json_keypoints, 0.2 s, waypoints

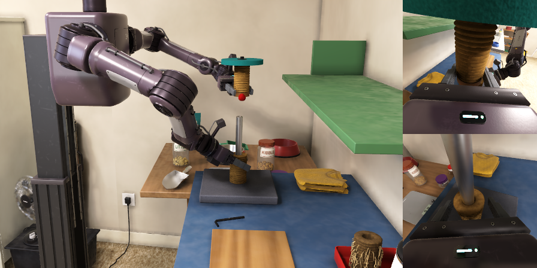R 510 53 97, 76 37 -53, 44 -90 0, 85. L 516 207 318, 34 -92 -20, -94 -35 0, 57. Base. Camera 468 -1263 556, -7 96 -26, 100 7 0
{"right": {"points": [418.2, 7.7, 160.4, 486.3, 99.9, 96.9, 532.9, 5.3, 96.9]}, "left": {"points": [474.7, 317.2, 341.6, 480.1, 193.6, 317.7, 551.8, 220.6, 317.5]}, "base": [0.0, 0.0, 0.000]}

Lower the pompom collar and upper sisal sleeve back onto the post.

{"right": {"points": [409.6, 4.2, 161.5, 477.9, 96.5, 98.1, 524.4, 1.9, 98.1]}, "left": {"points": [473.8, 307.4, 341.5, 483.8, 185.5, 317.6, 546.5, 209.1, 317.5]}}
